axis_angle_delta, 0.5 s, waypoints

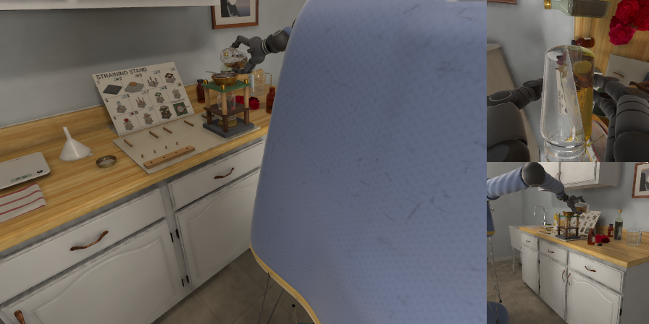R 858 -421 1220, 94 11 -33, -34 7 -94, 75, tips 0 -49 176, 15 50 178, -15 47 178. Base. Camera -110 419 1426, 64 -57 -52, -68 -73 -2

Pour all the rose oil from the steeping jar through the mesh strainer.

position: 0.0 0.0 0.1; rotation: 0.77 0.63 -0.06 0.1; gripper: 6.0; thumb: 0.0 3.6 -0.9; index: 0.0 -3.1 -0.6; middle: 0.0 -3.1 -0.7
base: 0.0 0.0 0.0
